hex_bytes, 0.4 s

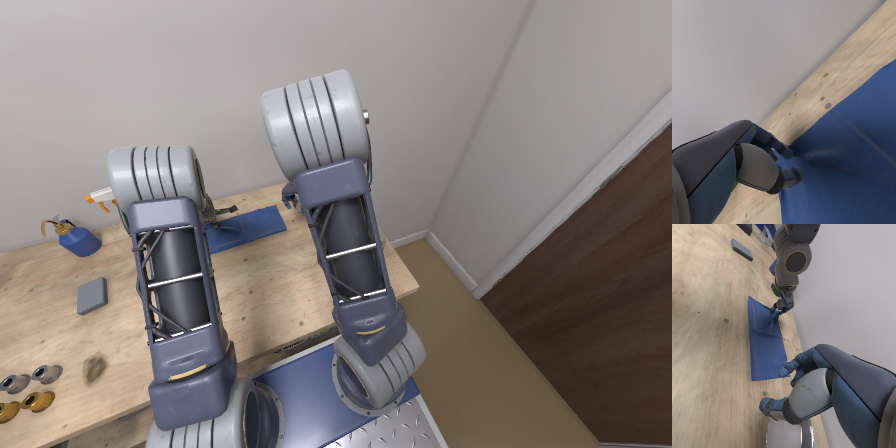R -125 527 524, 0 100 0, -93 0 37, 21, tips 12 16 104, 12 63 105, 5 36 62, -8 34 56. L -429 640 550, -2 100 3, 60 4 -80, 7, tips 13 -24 104, 13 -52 105, 5 -37 63, -9 -34 56. Camera 682, 0 75 66, 100 0 0

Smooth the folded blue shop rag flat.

7FF7FF800800800801BC3800800800800800800800800800800800800806812919850807805EB88017EE802800800800800800800800800800
